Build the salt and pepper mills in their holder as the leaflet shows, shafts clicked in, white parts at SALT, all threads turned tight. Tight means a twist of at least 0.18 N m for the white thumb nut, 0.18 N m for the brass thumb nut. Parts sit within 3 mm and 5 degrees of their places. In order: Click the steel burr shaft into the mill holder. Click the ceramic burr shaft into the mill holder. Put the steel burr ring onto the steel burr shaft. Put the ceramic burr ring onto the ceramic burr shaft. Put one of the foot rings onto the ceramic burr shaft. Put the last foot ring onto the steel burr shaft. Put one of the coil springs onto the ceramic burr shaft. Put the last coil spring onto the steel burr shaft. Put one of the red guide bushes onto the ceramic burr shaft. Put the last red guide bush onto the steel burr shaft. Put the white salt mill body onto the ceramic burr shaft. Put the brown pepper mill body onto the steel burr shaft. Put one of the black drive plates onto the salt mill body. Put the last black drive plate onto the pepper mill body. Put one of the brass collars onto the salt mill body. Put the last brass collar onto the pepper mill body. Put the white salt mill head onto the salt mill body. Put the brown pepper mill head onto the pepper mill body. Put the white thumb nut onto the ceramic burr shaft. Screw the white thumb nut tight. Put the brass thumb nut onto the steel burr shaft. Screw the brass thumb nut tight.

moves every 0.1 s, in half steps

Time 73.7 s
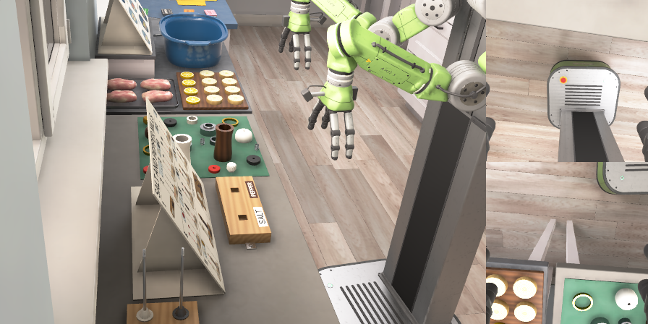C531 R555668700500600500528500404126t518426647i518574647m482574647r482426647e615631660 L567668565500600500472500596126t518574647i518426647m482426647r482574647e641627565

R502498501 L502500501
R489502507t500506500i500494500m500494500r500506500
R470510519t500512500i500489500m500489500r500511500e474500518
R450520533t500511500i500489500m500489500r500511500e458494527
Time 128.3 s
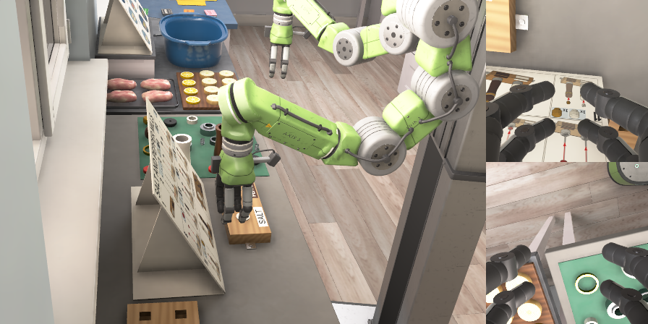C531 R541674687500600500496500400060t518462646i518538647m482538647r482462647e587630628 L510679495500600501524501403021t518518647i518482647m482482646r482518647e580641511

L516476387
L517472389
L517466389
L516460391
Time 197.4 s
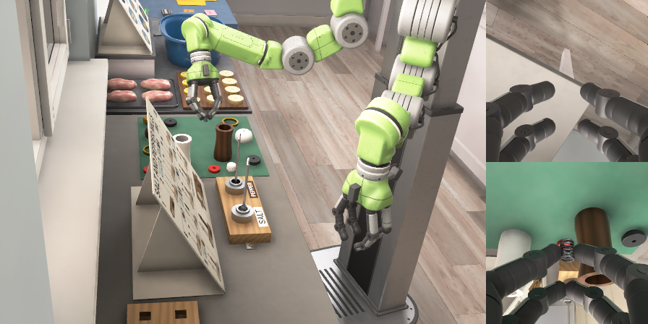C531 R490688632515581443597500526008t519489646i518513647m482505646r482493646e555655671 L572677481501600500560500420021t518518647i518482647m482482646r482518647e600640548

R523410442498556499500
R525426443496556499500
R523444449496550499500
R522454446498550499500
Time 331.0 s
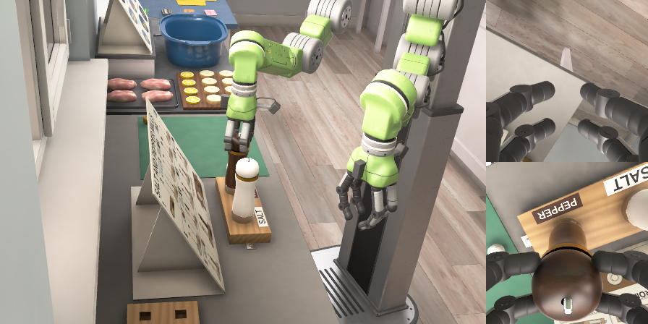C531 R512681571500600500482500402037t519474630i518526630m482527630r482473630e552639634 L572664481501600500560500420021t518518647i518482647m482482646r482518647e600627548

Rt500499500i500501500m500501500r500499500
R501494503t500498500r500499500
R501468503t500498500i500501500m500502500r500498500
R501442504500496500500t500497500i500502500m500502500r500498500
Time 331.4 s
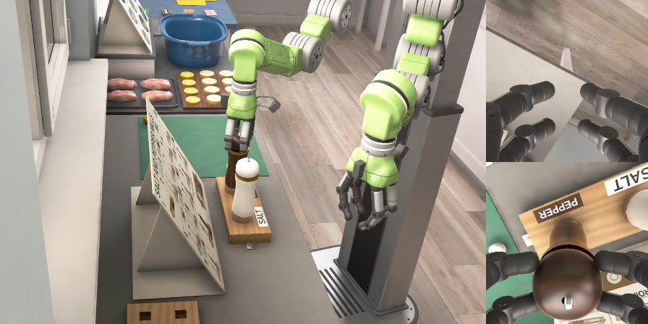C531 R512678571500600500483500401041t519472630i518528631m482529630r482472631e552638633 L572664481501600500560500420021t518518647i518482647m482482646r482518647e600627548

R501436515500476500500t500497500i500503499m500503500r500496499
R501446528500450500500i500503499
R497468537500432500500t500498500r500498500
R496490539500422500500i500502500
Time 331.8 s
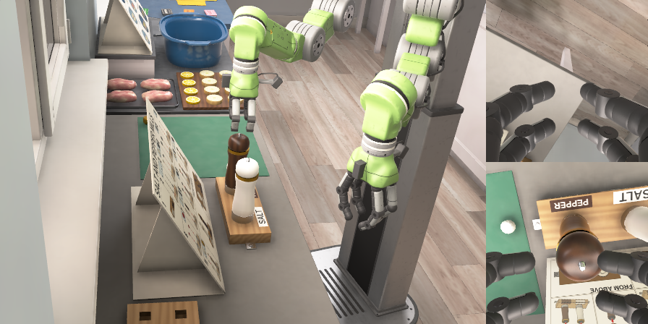C531 R512668575500600499514499401046t519469630i518531630m482531630r482468630e553631636 L572664481500600500560500420021t518518647i518482647m482482646r482518647e600627548

R498506540503420499500i500501501
R498512542502420501500
R496518541500420500500
R498524540500420500500
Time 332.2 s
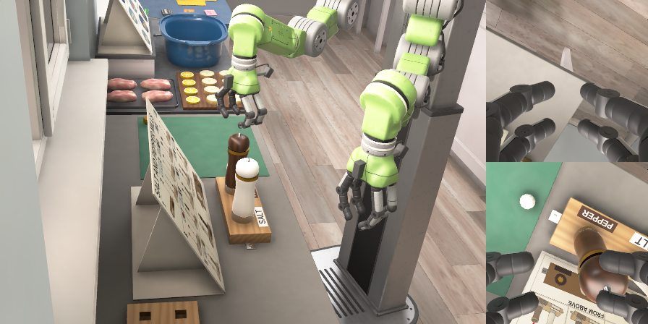C531 R511670583500600499567500426048t519468630i518532631m482531630r482468631e555631643 L572664481501600500560500420021t518518647i518482647m482482646r482518647e600627548

R498532540502420501500
R498540540502420501500
R498552542500420500500
R496562541500422500500
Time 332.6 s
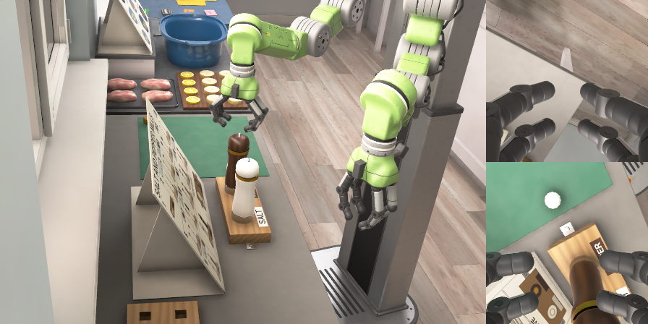C531 R511679591500600500597500475048t519468630i518532631m482531630r482468631e558633650 L572664481500600500560500420021t518518647i518482647m482482646r482518647e600627548

R496574539500422500500
R498584542500420500500
R498588542500420500500
R498588540499424502500
